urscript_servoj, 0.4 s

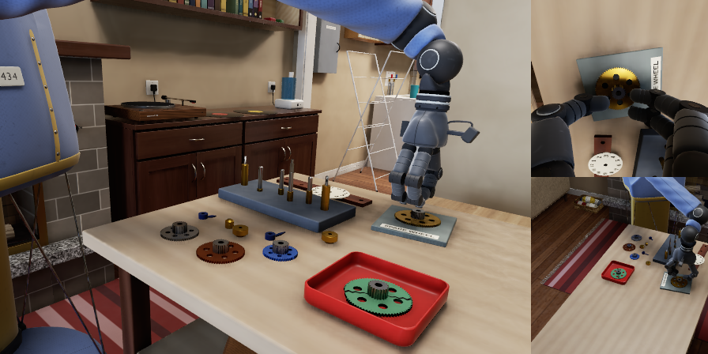R joints 109 -3 -139 47 -69 46 -99, 1016 -45 44, -3 -6 -100, -54 -84 7, 28, tips 0 -26 159, 15 24 160, -15 25 160. Torso joints 512. Camera 845 -823 278, -15 95 -26, 98 17 4
servoj([1.9013, -0.0472, -2.4183, 0.8166, -1.2044, 0.7997, -1.7238])
rq_move(208)
set_thumb([0.000, -0.026, 0.159])
set_index([0.015, 0.024, 0.160])
set_middle([-0.015, 0.025, 0.160])
set_torso([0.512])

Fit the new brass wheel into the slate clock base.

servoj([1.8889, -0.0628, -2.4411, 0.7776, -1.2031, 0.8235, -1.7399])
set_index([0.015, 0.025, 0.160])
set_middle([-0.015, 0.024, 0.160])
